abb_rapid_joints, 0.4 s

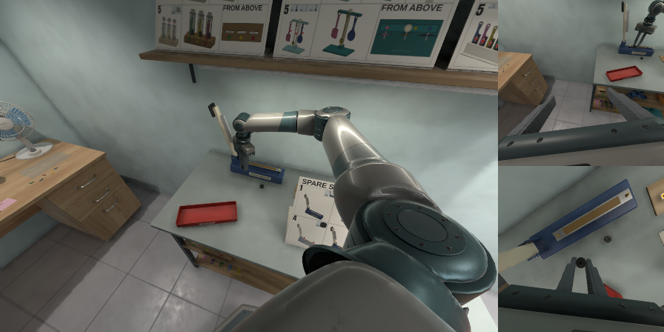R joints 79 52 -93 84 83 -78 -53, 655 -407 125, 1 -1 -100, -100 6 -1, 23. L joints 4 63 18 125 -91 74 -6, 534 385 344, 57 -52 -63, -62 -78 9, 128. Torso joints 801. Base. Head -36 43. Camera 121 -48 732, 59 -43 -68, -59 -81 0
T_ROB_R: MoveAbsJ [79.0,51.7,-92.9,83.9,83.1,-77.5,-53.2], vmax, fine, tool0;
T_ROB_R: g_MoveTo 23.2;
T_ROB_L: MoveAbsJ [4.5,62.5,17.9,124.9,-90.8,73.7,-6.1], vmax, fine, tool0;
T_ROB_L: g_MoveTo 128.0;
Set_torso [801.2];
Set_base [0.0,0.0,0.0];
Set_head [-36.1,43.0];

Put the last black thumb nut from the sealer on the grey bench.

T_ROB_R: MoveAbsJ [70.5,50.7,-92.4,80.1,80.4,-70.5,-2.9], vmax, fine, tool0;
T_ROB_R: g_MoveTo 0.2;
T_ROB_L: MoveAbsJ [4.5,62.5,17.8,124.9,-90.9,73.6,-6.1], vmax, fine, tool0;
